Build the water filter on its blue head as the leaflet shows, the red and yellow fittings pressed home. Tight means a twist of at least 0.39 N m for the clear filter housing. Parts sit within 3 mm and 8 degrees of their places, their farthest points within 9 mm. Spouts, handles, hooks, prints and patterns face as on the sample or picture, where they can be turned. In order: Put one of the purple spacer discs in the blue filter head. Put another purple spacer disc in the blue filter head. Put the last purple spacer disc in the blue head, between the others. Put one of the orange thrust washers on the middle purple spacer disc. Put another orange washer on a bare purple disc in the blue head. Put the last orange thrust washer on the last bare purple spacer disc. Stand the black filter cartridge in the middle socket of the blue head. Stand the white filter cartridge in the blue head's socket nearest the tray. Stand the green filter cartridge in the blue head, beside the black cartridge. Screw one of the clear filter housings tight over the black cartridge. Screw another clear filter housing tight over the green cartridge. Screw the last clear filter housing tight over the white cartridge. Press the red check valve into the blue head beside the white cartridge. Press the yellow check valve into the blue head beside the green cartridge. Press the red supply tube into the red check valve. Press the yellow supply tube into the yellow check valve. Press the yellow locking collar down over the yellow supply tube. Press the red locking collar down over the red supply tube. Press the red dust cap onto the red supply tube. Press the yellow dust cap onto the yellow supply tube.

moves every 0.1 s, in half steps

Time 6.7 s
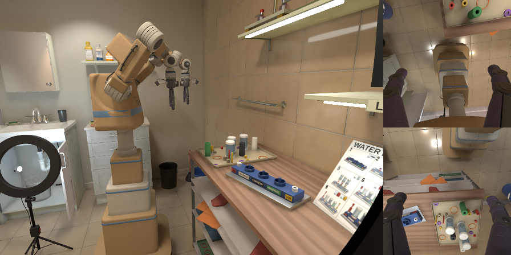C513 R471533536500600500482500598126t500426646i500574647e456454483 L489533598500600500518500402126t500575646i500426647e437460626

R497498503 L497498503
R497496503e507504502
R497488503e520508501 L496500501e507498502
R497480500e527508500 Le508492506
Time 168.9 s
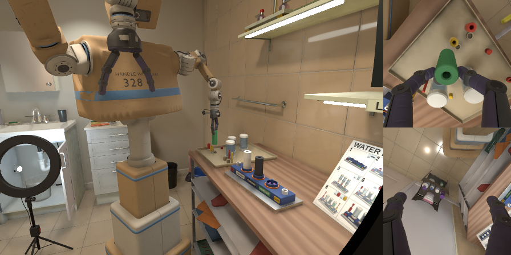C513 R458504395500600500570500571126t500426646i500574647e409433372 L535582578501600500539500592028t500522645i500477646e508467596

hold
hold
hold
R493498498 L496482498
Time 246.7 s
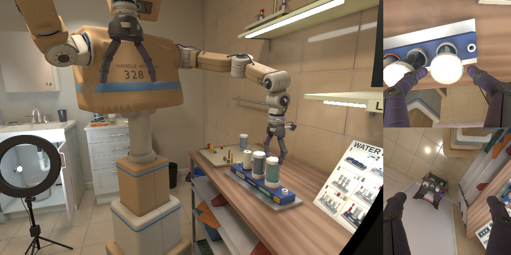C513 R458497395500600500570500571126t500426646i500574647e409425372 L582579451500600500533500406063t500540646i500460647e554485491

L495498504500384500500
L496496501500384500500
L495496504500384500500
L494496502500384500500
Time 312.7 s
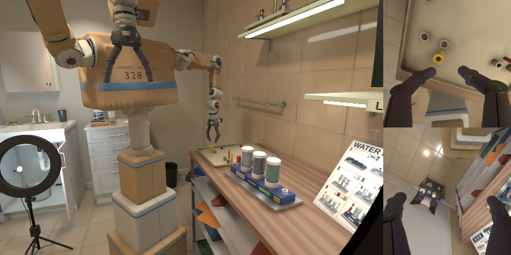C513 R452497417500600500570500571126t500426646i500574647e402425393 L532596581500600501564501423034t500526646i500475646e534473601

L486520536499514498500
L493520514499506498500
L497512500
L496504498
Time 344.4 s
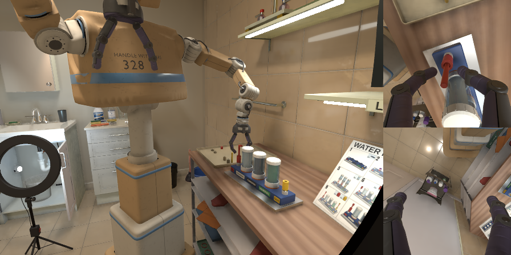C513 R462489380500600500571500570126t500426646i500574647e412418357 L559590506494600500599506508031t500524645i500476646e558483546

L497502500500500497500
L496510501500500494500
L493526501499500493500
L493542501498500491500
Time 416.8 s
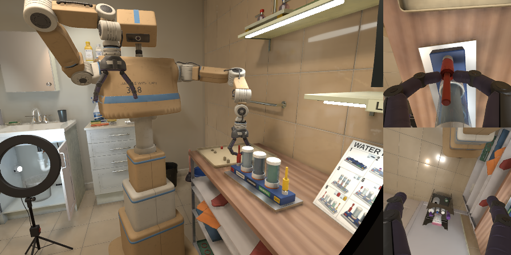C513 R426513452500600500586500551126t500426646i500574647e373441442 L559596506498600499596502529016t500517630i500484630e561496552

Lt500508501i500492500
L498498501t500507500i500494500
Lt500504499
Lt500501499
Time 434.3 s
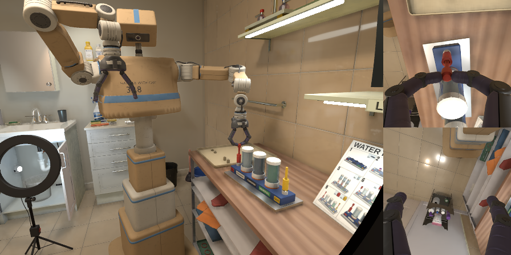C513 R426513452500600500586500551126t500426646i500574647e373441442 L559583506500600500596500529012t500514629i500486630e562491554

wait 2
Lt500497499i500505498
Lt500501500i500501500
Lt500502500i500498500
Lt500504500i500496500
Lt500505500i500495499
Lt500504500
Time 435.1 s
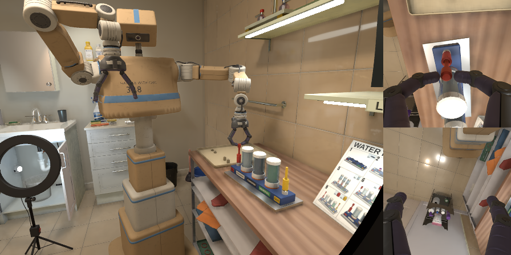C513 R426513452500600500586500551126t500426646i500574647e373441442 L559583506500600500596500529021t500519630i500481630e562491554

L496496501i500498500
Lt500501500
Lt500501500
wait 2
L498490501
L498482501e500486494
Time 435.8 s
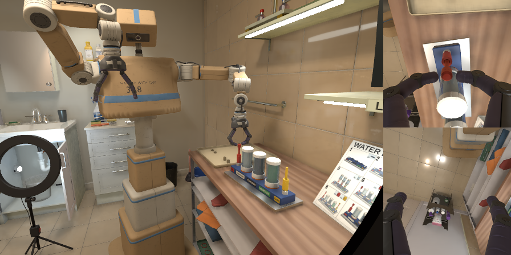C513 R426513452500600500586500551126t500426646i500574647e373441442 L559583506500600500596500529024t500521630i500480630e562491554

L497470500e499472496
L496464501e499468496
L496466501e500472497
L497476503e500480497
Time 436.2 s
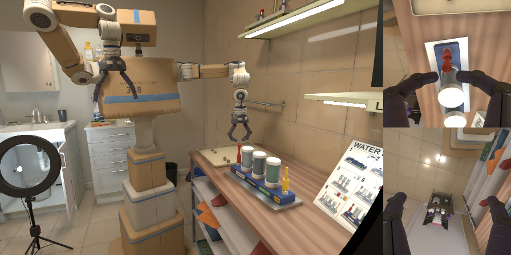C513 R426513452500600500586500551126t500426646i500574647e373441442 L559577506500600500596500529024t500521630i500480630e563485555

hold
hold
hold
hold
hold
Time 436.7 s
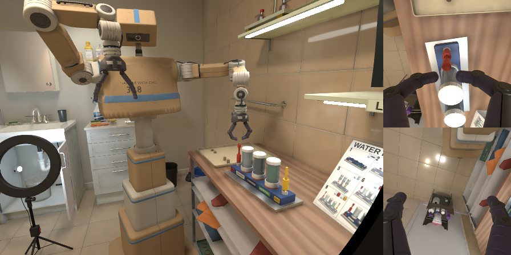C513 R426513452500600500586500551126t500426646i500574647e373441442 L559576506500600500596500529024t500521630i500480630e562484555

B503499500
B509498500
B516496500
B523495501
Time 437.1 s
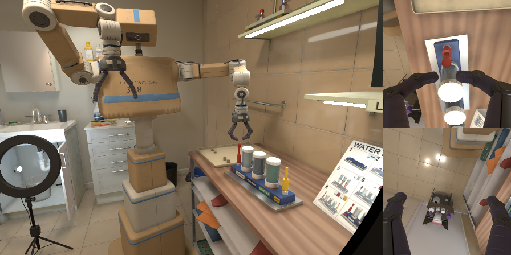C513 R427513449500600500586500551126t500426646i500574647e374441438 L560576503500600499596500529024t500521630i500480630e563484551

B529493501
L497496500 B534492501
B537491500
B541490500
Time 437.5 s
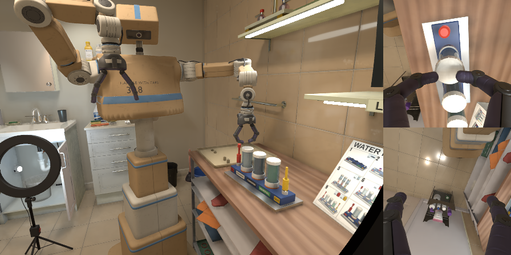C513 R432513436500600500586500551126t500426646i500574647e379441425 L564576490500600500596500530024t500521630i500480630e567484538

B543489501
B545489501
B545489501
B545489501
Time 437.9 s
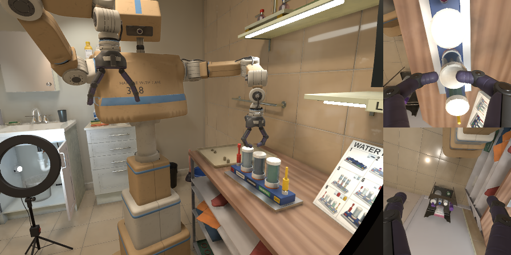C513 R437513418500600500586500552126t500426646i500574647e384441408 L570576473500600500595500530024t500521630i500480630e573484521

B542490501
B539491500
B534492500
B530493501
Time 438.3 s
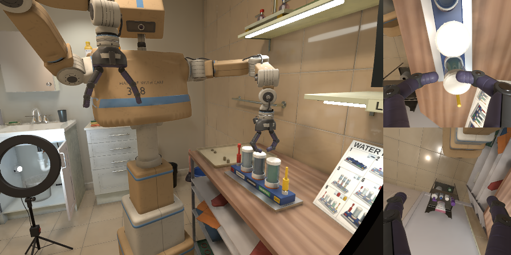C513 R442513402500600500586500552126t500426646i500574647e389441392 L575576457500600500595500530024t500521630i500480630e578484506

B524494501
B518495500
B512497500
hold
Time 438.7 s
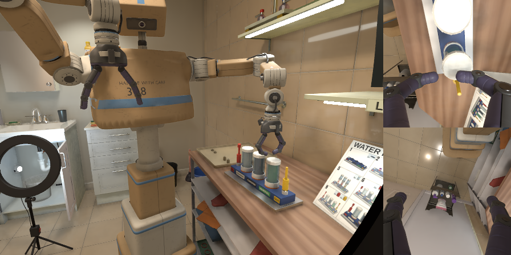C513 R445513394500600500585500552126t500426646i500574647e392441384 L577576449500600500595500530024t500521630i500480631e581484498

hold
hold
hold
hold
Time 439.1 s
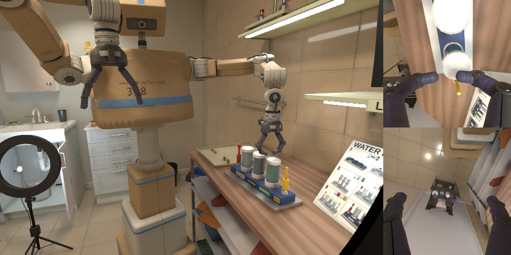C513 R445513394500600500585500552126t500426646i500574647e392441384 L577575450500600500595500530024t500521630i500480630e581484498

L497496500
L498490510500504500500
L498486525500508500500e503486519
L499488554500518500500e506484543
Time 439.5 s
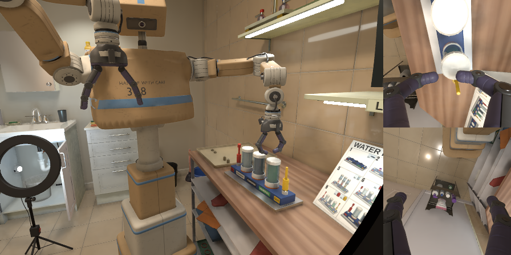C513 R445513394500600500585500552126t500426646i500574647e392441384 L578574451500600500596500528024t500521630i500480631e581483500

L501492579500526500500e508490570
L502500599500532500500e507502593
L503506609500536500500e499510599
L501510611500536500500e491520601
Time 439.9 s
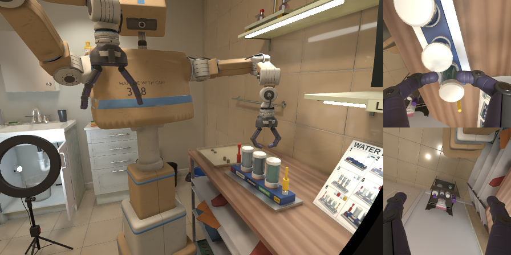C513 R445513394500600500585500552126t500426646i500574647e392441384 L578575470500600499600500507024t500521630i500480630e582483518

L501510611502538499500
L501510611502538499500
L503510609502536499500
L503514612501538502500
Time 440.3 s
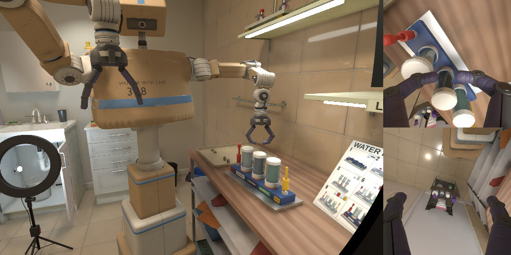C513 R445513394500600500585500552126t500426646i500574647e392441383 L579577489500600499599500483024t500521630i500480631e577488541

L501516611501538502500
L502516608502538499500e445510589
L502518608502536499500e446490574
L503520609502536499500e442478570
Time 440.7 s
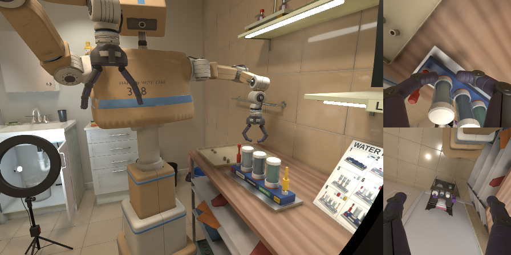C513 R445513394500600500585500552126t500426646i500574647e392441383 L580582515499600500590500456024t500521630i500480631e565491560

L504522608502538499500
L503526606500538497500
L503532606500536500500
L502538602500536500500
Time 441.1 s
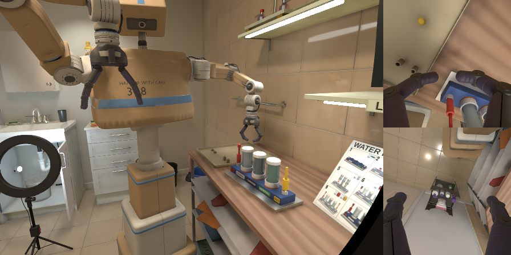C513 R445513394500600500585500552126t500426646i500574647e392441383 L581588537499600500575500434024t500521630i500480631e553487571

L502546597499536498500e472502522
Re503500500 L501558589500534497500e482512513
L501566577500530497500e499520498
L499570557502524499500e514526488
